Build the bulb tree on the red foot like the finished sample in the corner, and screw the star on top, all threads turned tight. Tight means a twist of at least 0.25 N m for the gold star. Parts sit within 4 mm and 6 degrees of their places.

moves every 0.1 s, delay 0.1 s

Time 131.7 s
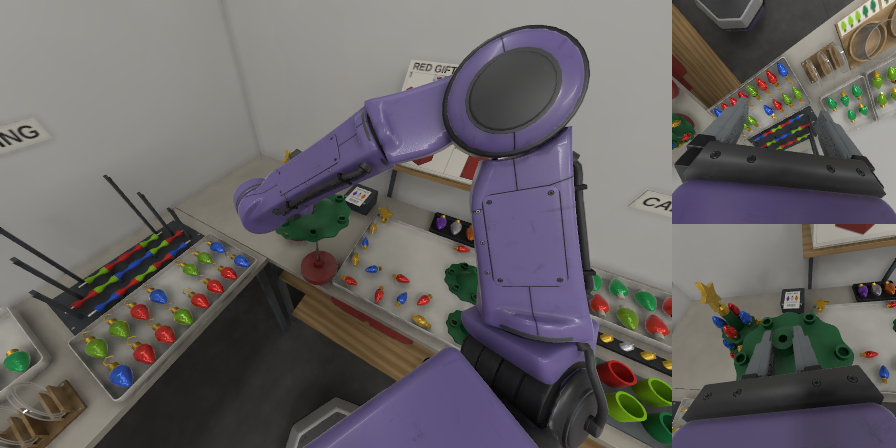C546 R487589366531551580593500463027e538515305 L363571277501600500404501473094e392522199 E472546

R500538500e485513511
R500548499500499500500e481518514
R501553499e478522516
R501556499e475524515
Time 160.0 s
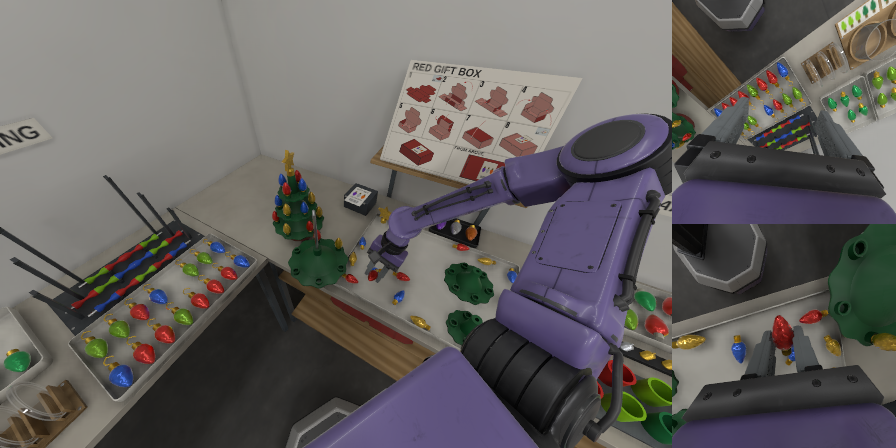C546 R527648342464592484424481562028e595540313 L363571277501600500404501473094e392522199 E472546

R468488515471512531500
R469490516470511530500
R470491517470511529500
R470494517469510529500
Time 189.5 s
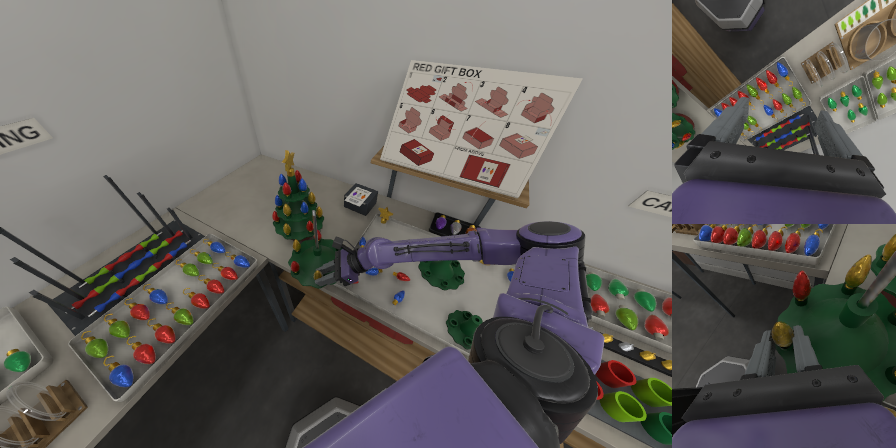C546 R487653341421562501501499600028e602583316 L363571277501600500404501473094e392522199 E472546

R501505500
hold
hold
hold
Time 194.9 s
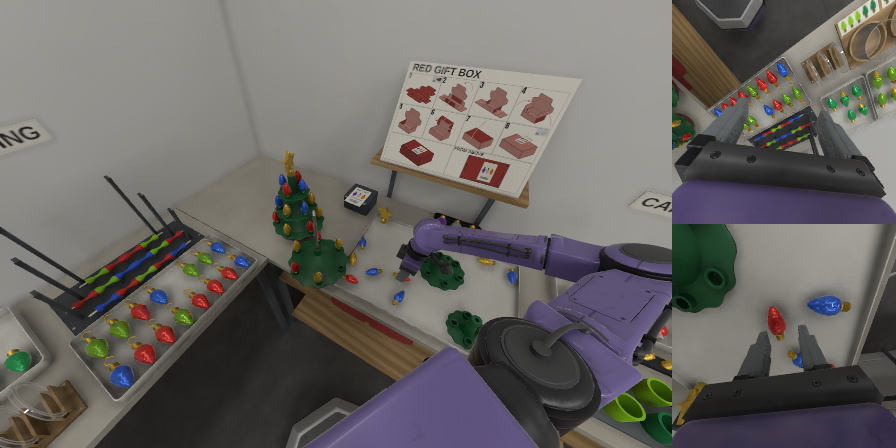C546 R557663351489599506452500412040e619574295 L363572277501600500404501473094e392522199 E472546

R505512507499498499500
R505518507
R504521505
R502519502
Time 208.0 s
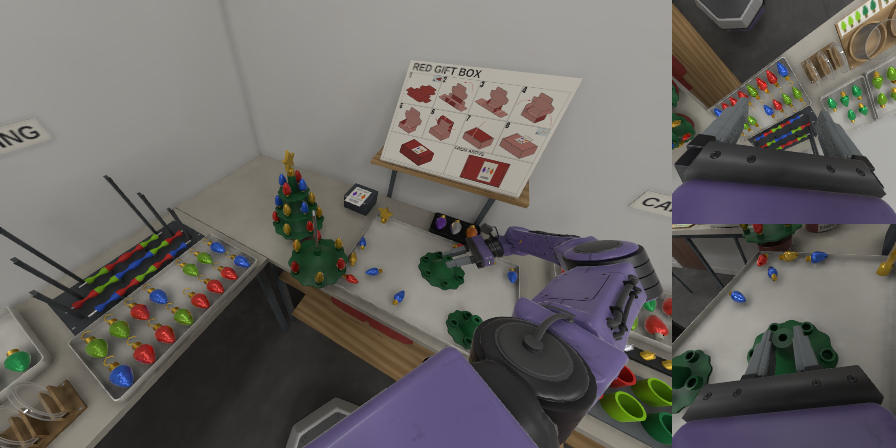C546 R595658361414550501501500600027e615578300 L363571277501600500404501473094e392522199 E472546

R490466483500500500504
R485451475500500501500
R479437469e523472436
R475430466e518470435
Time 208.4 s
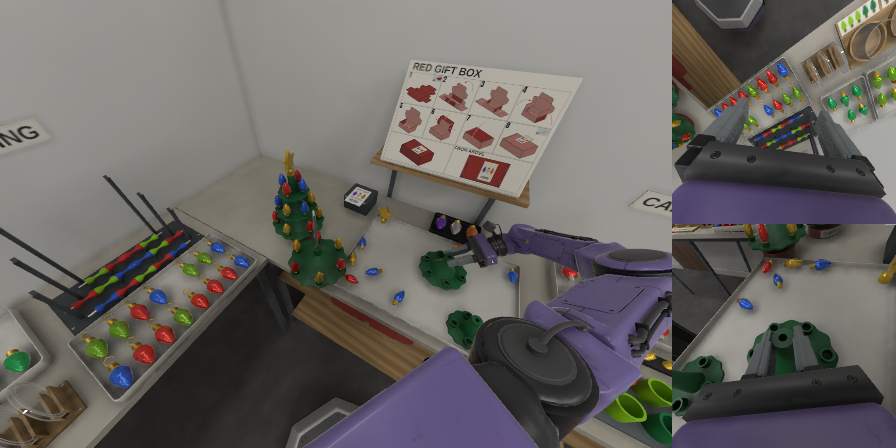C546 R592648356414550502502500600027e622572286 L363571277500600500404500473094e392522199 E472546

R471426466
R468426467500498500500
R462427470
R457429474500497500500
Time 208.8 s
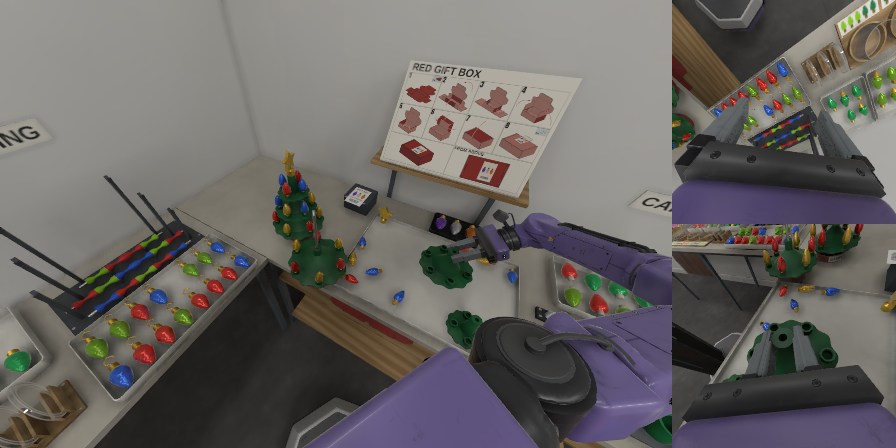C546 R585630348414550502502500600027e625565271 L363571277500600500404500473094e392522199 E472546

R451432478500497501500
R446436483500496501500
R440441489499496501500
R434446495499496501500
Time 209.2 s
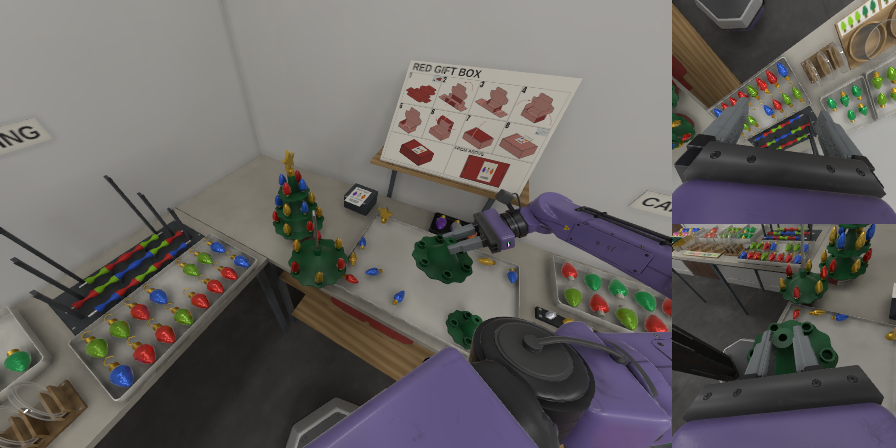C546 R569606340414551499499500600027e624558260 L363571277500600500404500473094e392522199 E472546

R430451501499495501500
R427456506500495501500
R425462510500495501500
R423467514500495501500
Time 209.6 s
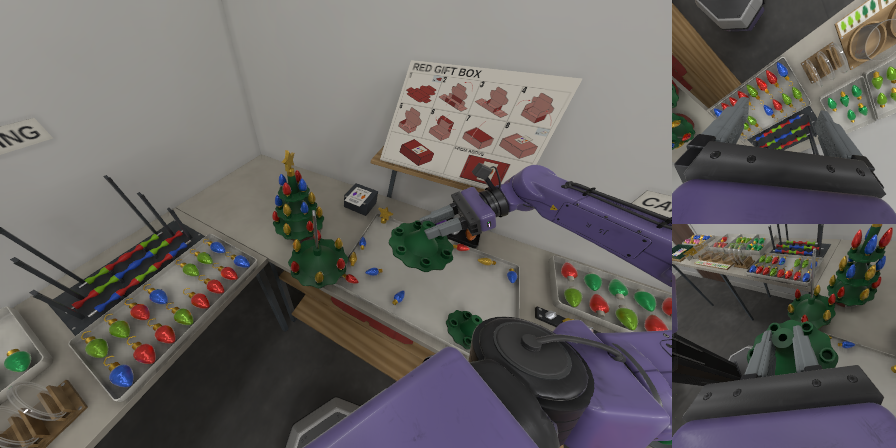C546 R548592341414551494494500600027e624557267 L363571277500600500404500473094e392522199 E472546

R422471518500494501500
R421475521500494501500
R420479525500494502500
R420483527500495502500
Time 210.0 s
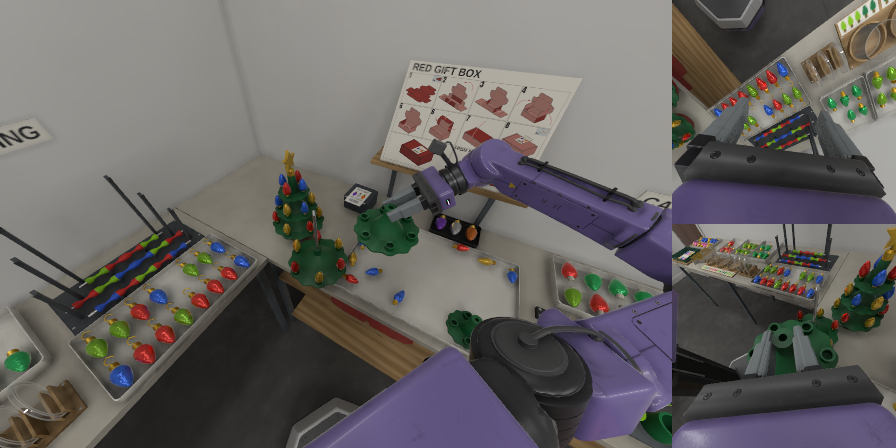C546 R525583346415551489487500599027e621564289 L363571277500600500404500473094e392522199 E472546

R420487529500495502500e455539583
R421491530500495501500e446532578
R426495529500495501500e444520566
R433501527500495500500
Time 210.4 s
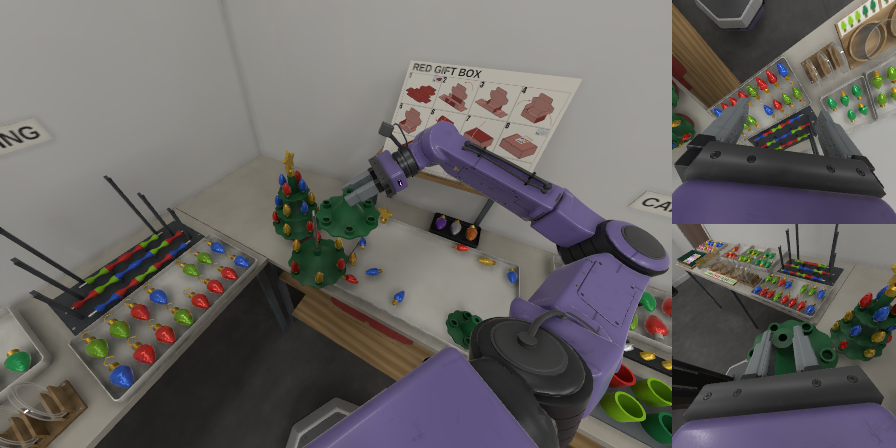C546 R501580355415550483481500598027e606575312 L363571277500600500404500473094e392522199 E472546

R448506521
R463510515
R479511509500499500500
R490509504
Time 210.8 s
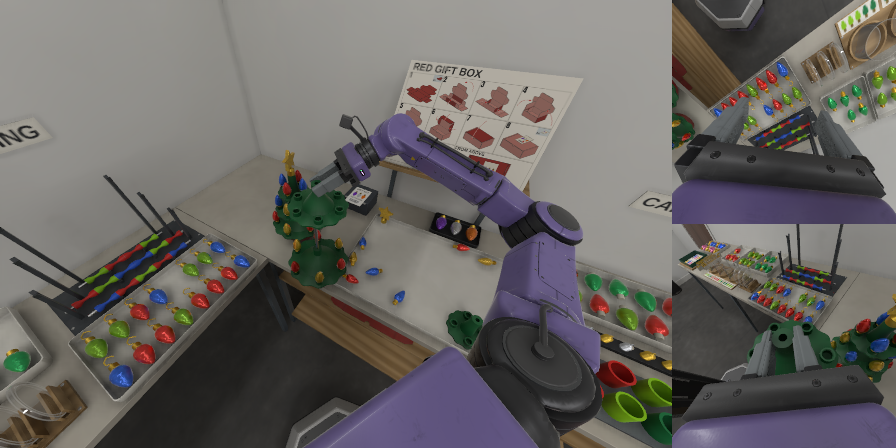C546 R487581361416550480477500597027e597576321 L363571277501600500404501473094e393522199 E472546

hold
hold
hold
hold
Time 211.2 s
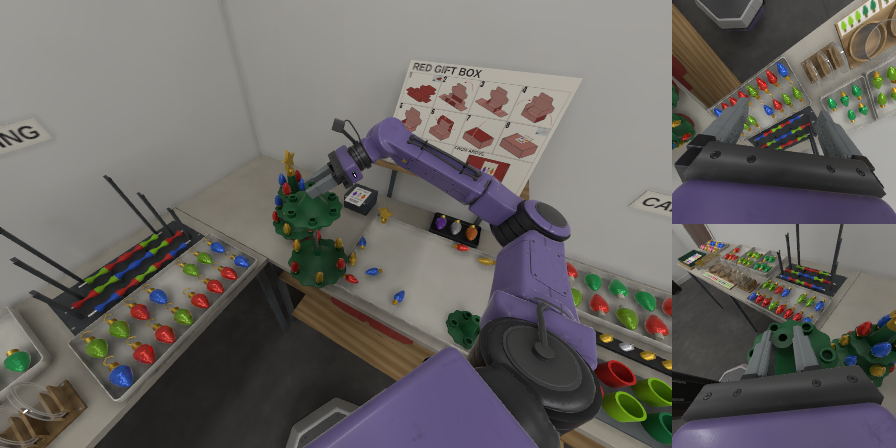C546 R484583362416550480477500597027e594576323 L363571277500600500404500473094e392522199 E472546

R500500500
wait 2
R501501500
R501502500501499500500
R501504500
R501505500
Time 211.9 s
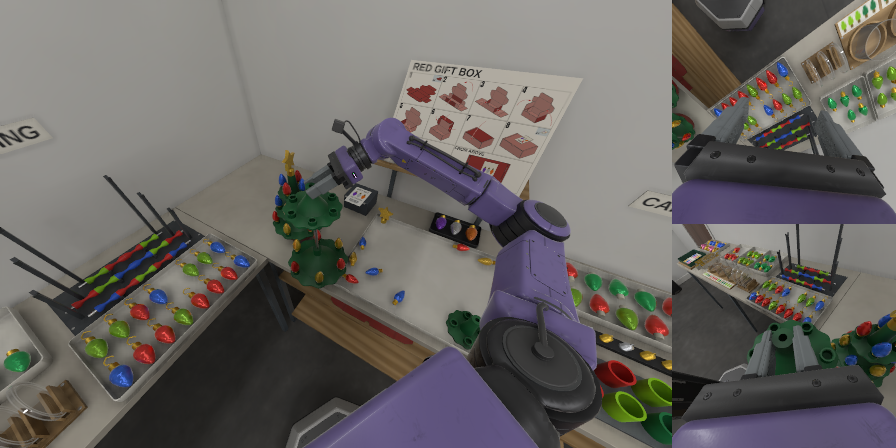C546 R484584362416550480476500597027e594576323 L363571277501600500404501473094e392522199 E472546

R500507500
R500507500
R500508500
R500507500
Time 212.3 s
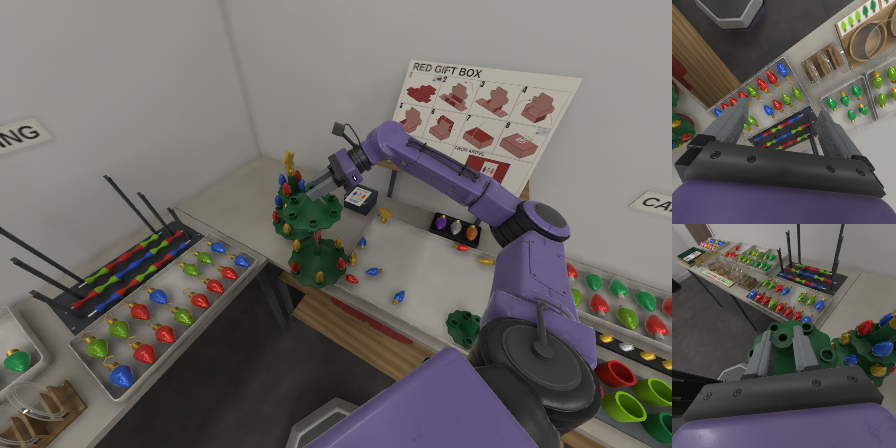C546 R484586362416550479476500597027e594577323 L363571277501600500404501473094e392522199 E472546

R500507500
hold
hold
hold
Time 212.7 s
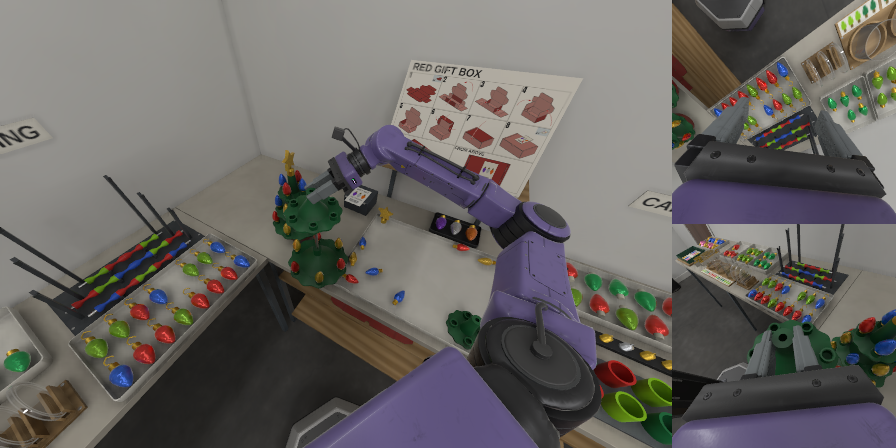C546 R484588362416550479476500597027e594577323 L363571277501600500404501473094e392522199 E472546

hold
R501505499
R501512499
R501525499
R501536499e504511496
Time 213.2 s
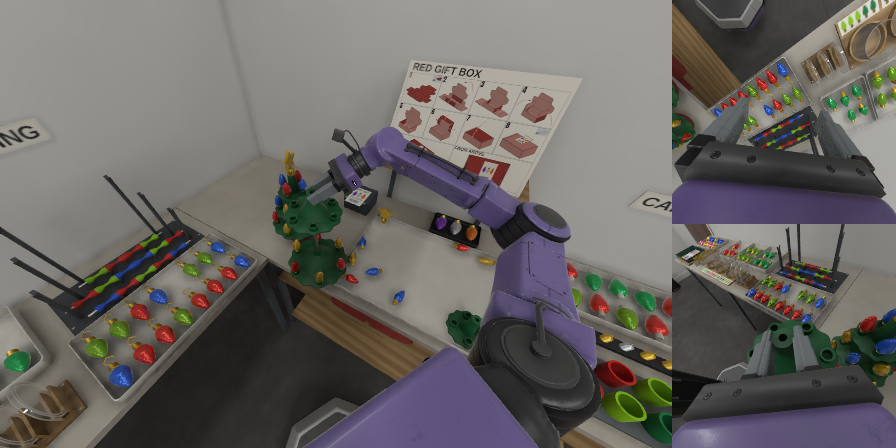C546 R484590362416550479476499597027e595578322 L363571277501600500404501473094e392522199 E472546

R500547499e502513497
R500552499e502517496
R500554499
R500555499
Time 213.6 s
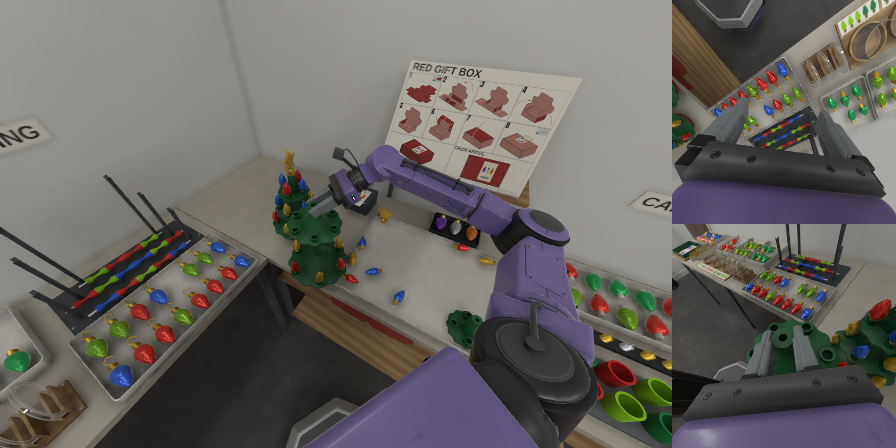C546 R484604362416550479476500597027e596582321 L363571277501600500404500473094e392522199 E472546

R500552499
R500549499
R500540499
R500531499
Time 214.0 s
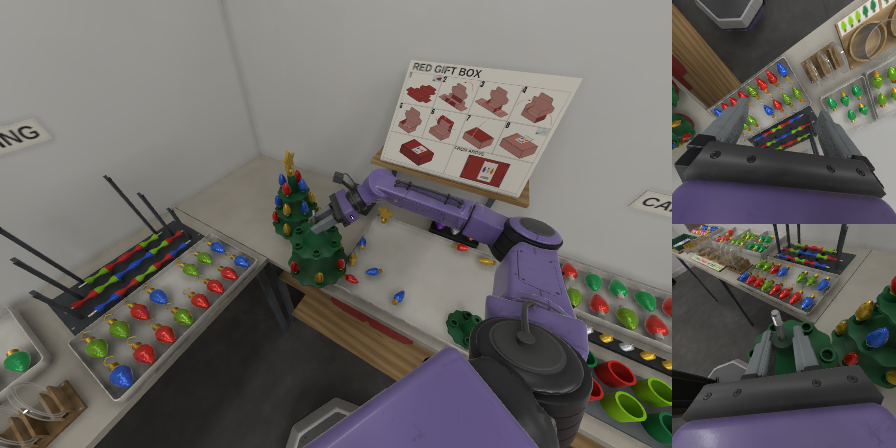C546 R484618362416550479476500597027e595585321 L363571277501600500404500473094e392522199 E472546

R500520499
R500511500
R500505500
hold
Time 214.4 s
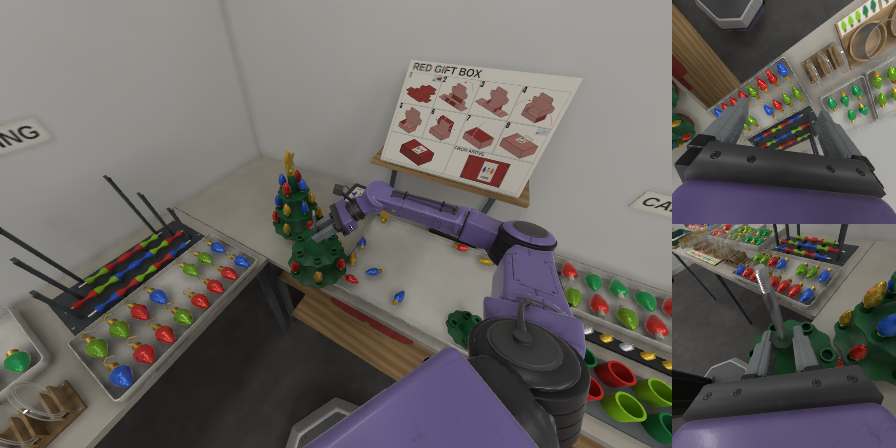C546 R484626362416550479476500597027e595587320 L363571277501600500404501473094e392522199 E472546

hold
hold
hold
hold
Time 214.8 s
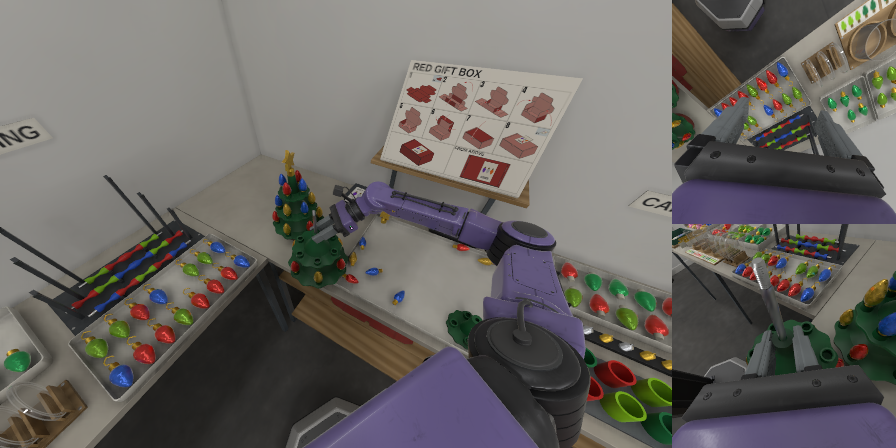C546 R484626362416550479476500597027e595588321 L363571277501600500404501473094e392522199 E472546

hold
hold
hold
hold
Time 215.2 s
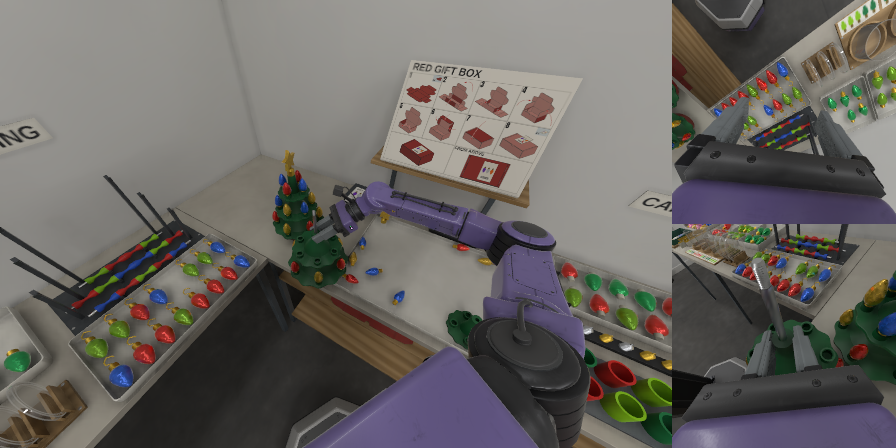C546 R484626362416550479476500597027e595588321 L363571277501600500404501473094e392522199 E472546

hold
hold
hold
hold
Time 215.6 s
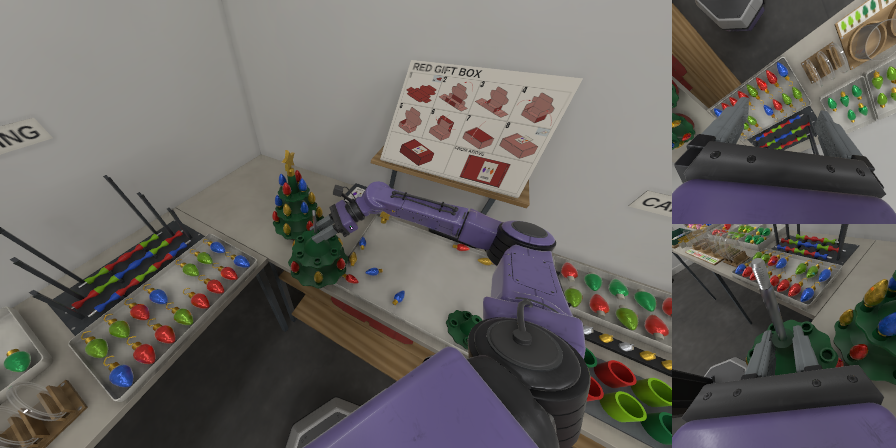C546 R484626362416550479476500597027e595588321 L363571277501600500404501473094e392522199 E472546

hold
hold
hold
R500500499500500500517
hold
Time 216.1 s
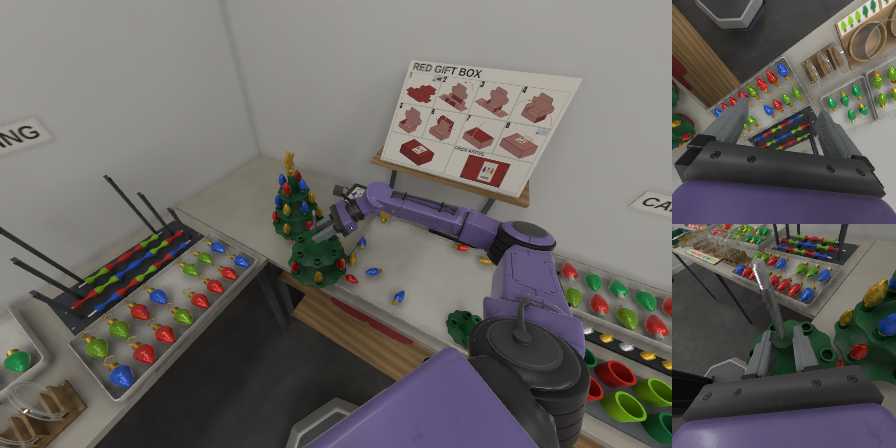C546 R484626362416550479476500597028e595588321 L363571277501600500404501473094e392522199 E472546

hold
hold
R501499500500500500496
R506493501
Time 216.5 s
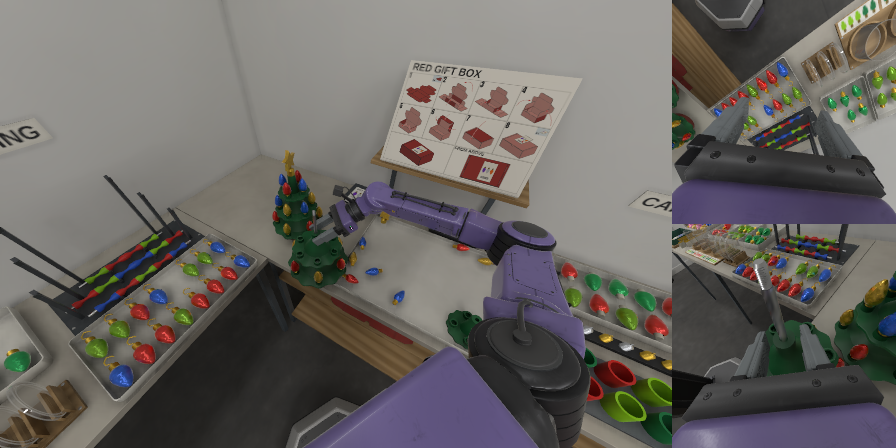C546 R484626362416550479476500597044e595587321 L363571277501600500404501473094e392522199 E472546

R514485502500501498500
R528473500501503492500e519483489
R542466497503505485500e528474482
R555467490507506477500e534470475
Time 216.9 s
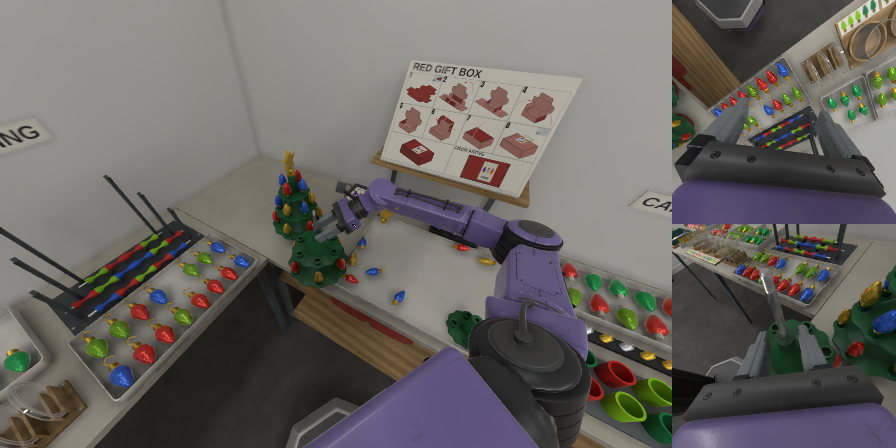C546 R487623362417552480477500597040e597585319 L363571277501600500404501473094e392522199 E472546

R565474484511506472500
R573484480515504469500
R578491479518501469500
R583496481520497471500
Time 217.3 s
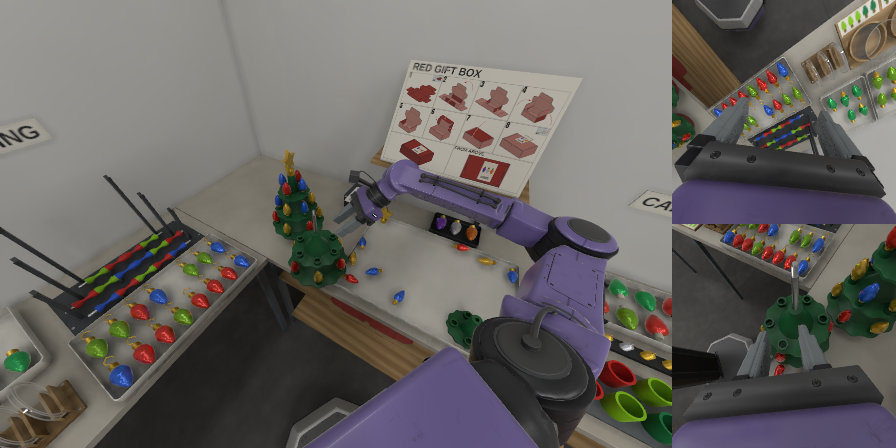C546 R508614358435576493482494598040e610574308 L363571277501600500404501473094e392522199 E472546

R586499484520494473500
R589502486519491475500e530479442
R591503488518489476500e526478438
R592505490517487478500
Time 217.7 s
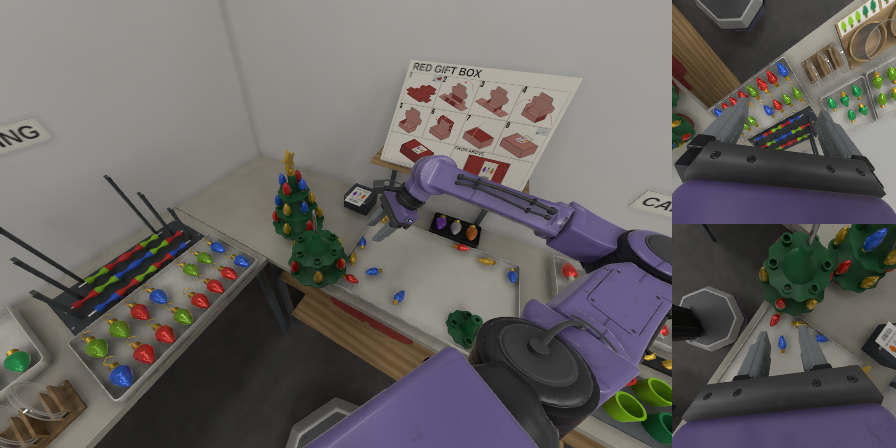C546 R534613353458590508474480594040e620568290 L363571277501600500404501473094e392522199 E472546

R592506492517485479500
R592507493515484480500
R592508494514483481500
R593510494512482482500
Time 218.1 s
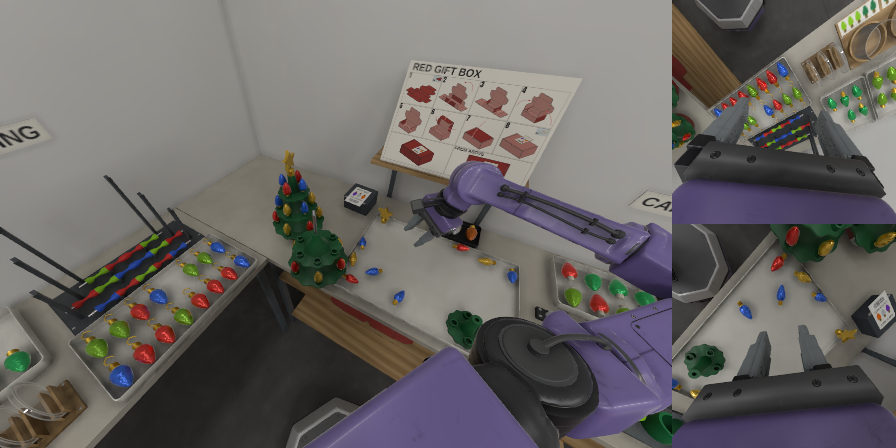C546 R561615351476595520455471585040e625563270 L363571277501600500404501473094e392522199 E472546

R592512494510482483500
R592514494508481483500
R592516495506482484500
R592518494504482484500
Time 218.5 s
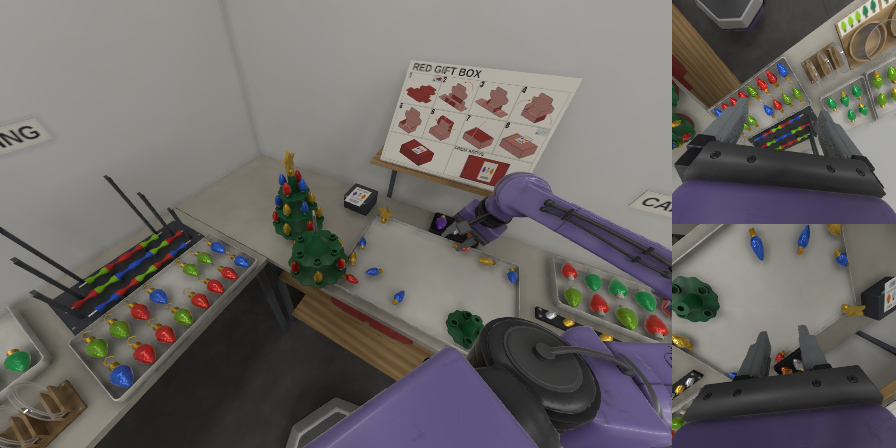C546 R586618349487596526438471573040e625564257 L363571277501600500404501473094e392522199 E472546

R592521494502483485500
R591526493500483485500e498515483
R589531493498485485500e500518492
R586538495497487486500
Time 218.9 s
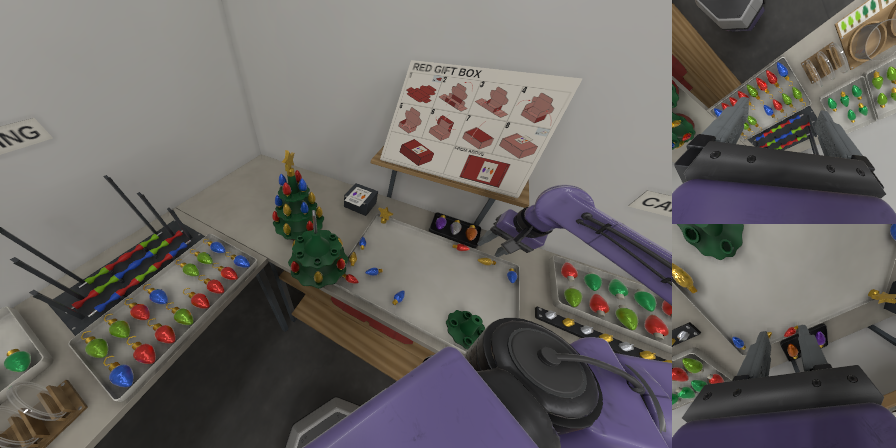C546 R617624347498596528420482557040e624569248 L363571277501600500404501473094e392522199 E472546

R582545498496489487500
R574556505495491489500
R564563512495494491500
R550564518496496493500e503520538
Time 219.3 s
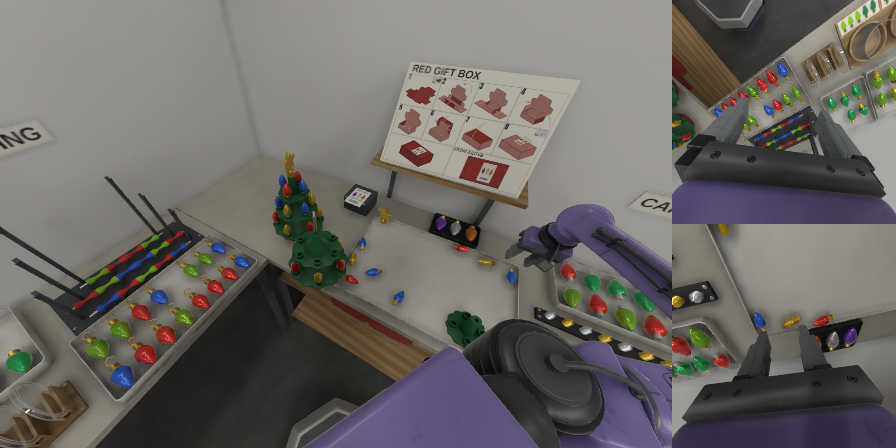C546 R641640347506597524412494548040e625575253 L363572277501600500404501473094e392522199 E472546

R537561522e502518542
R525550521e500516536
R517537518
R510523513
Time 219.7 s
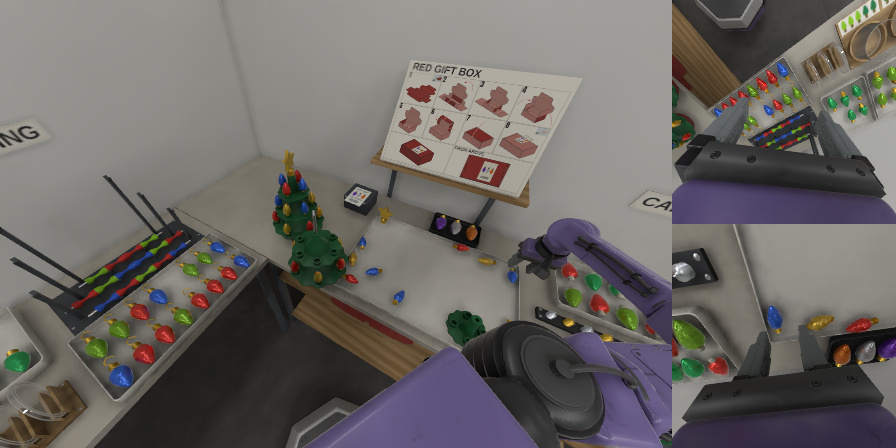C546 R651655352510597521411499546040e625578262 L363571277501600500404501473094e392522199 E472546

R505514508
R502507504
hold
hold
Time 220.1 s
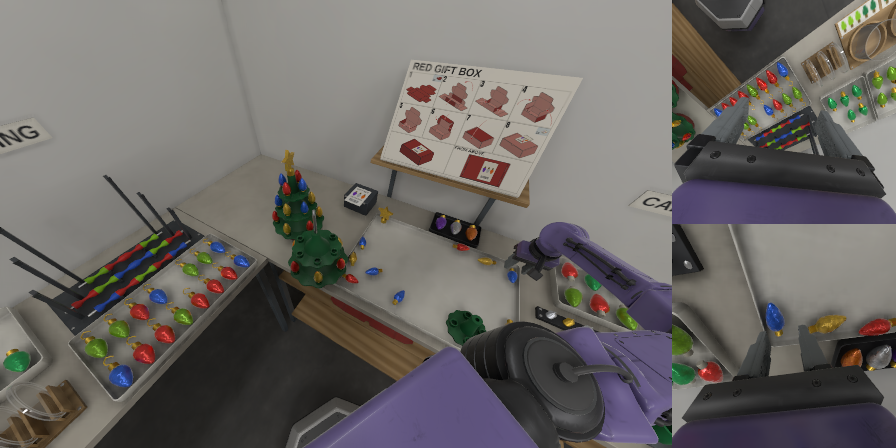C546 R654661355510597521411499546040e625580268 L363571277501600500404501473094e392522199 E472546

hold
R505505498500500499500
R509511496
R509515496
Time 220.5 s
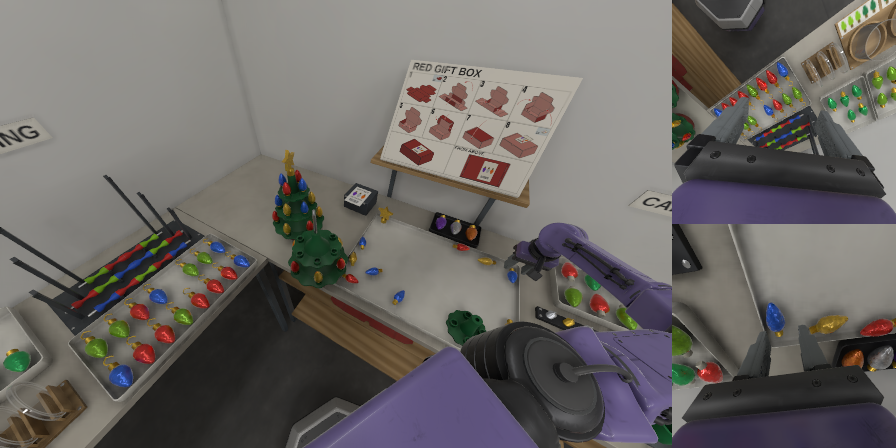C546 R655662355511597522411500546040e625580268 L363571277501600500404501473094e392522199 E472546

R506515498
R501511500
R498507501
R495503503
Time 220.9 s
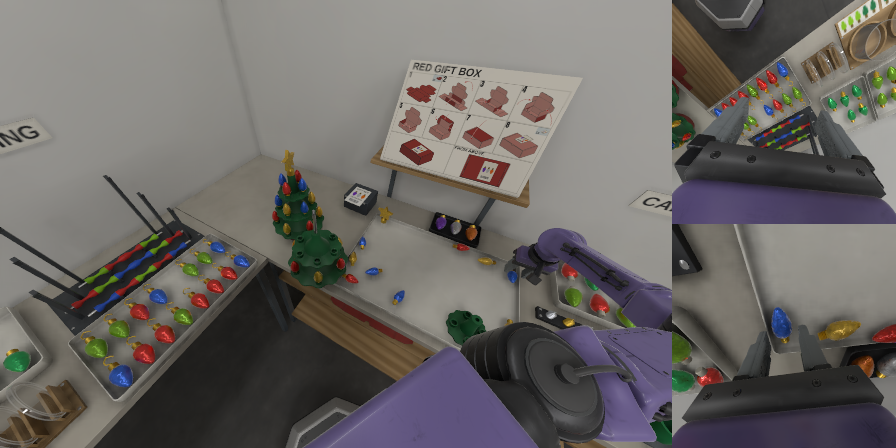C546 R656666355511597521411500546040e625581269 L363571277501600500404500473094e392522199 E472546

R494501503
R493500503
R493500503
hold
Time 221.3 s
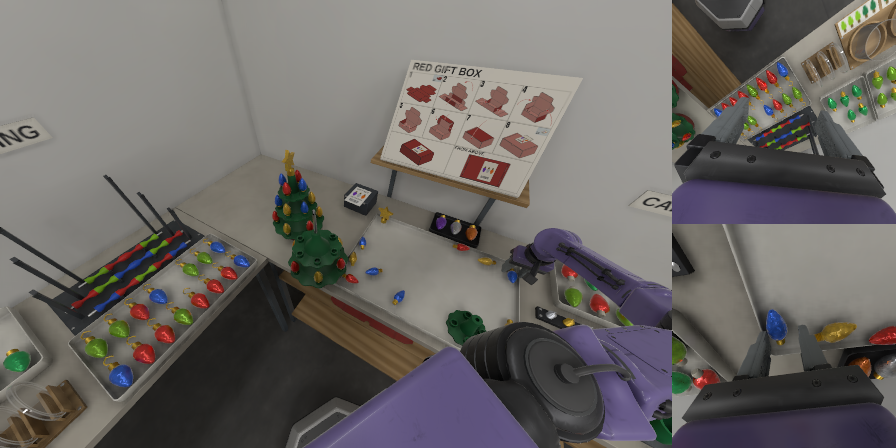C546 R654667356512597521411500546041e625580270 L363571277501600500404501473094e392522199 E472546

R496501502
R498503501
R499506501
R500510501
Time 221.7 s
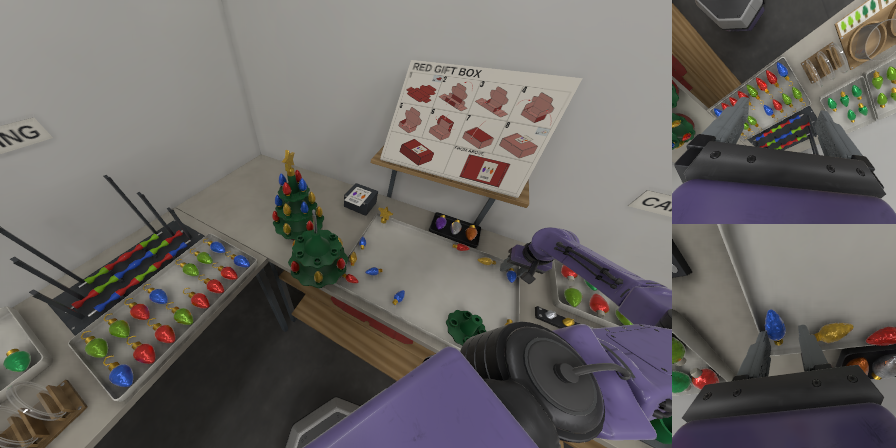C546 R654667356512597521411501546041e625580271 L363571277501600500404501473094e392522199 E472546

R500513501
R498514502
R498515502501500501495
hold
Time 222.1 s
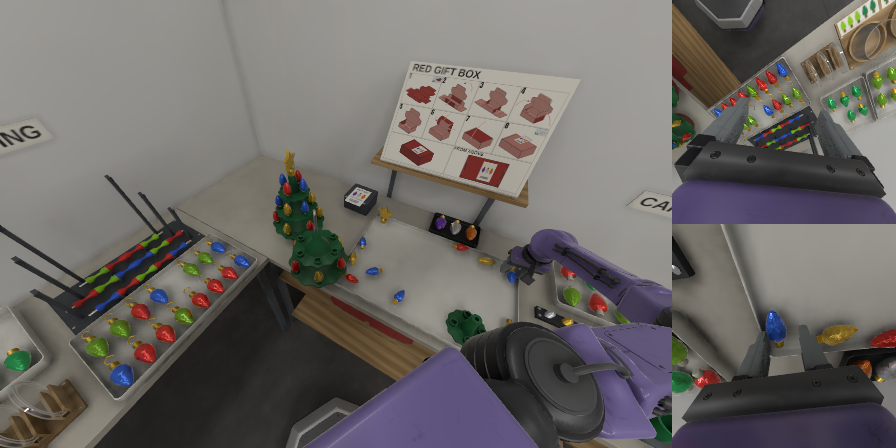C546 R655668356513597521411502546042e626580272 L363571278501600500404501473094e393522200 E472546

R496514505501499503495 L503499504
R496514506
R495514506501499503495
L502499504
